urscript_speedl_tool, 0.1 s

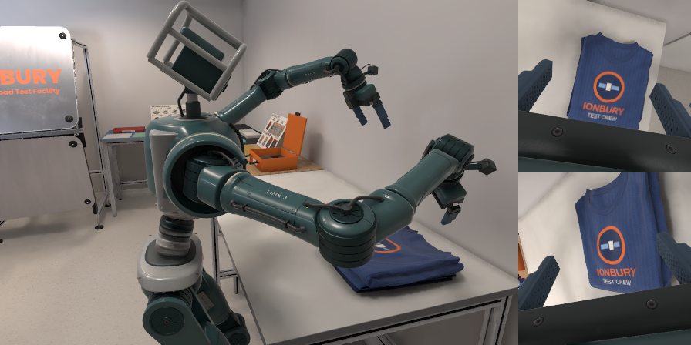R 426 295 762, 26 71 66, 23 61 -75, 110. L 354 141 1025, 52 85 9, 26 -6 -96, 110. Base. Camera 581, 0 28 96, 100 1 0

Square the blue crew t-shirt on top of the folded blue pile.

speedl(in_tool([-0.016, 0.061, 0.067, 0.40, -0.05, 0.24]), a=5) # right
rq_move(1) # right
speedl(in_tool([0.000, 0.000, 0.000, 0.00, 0.00, 0.00]), a=5) # left
rq_move(0) # left
set_base([0.000, 0.000, 0.00])
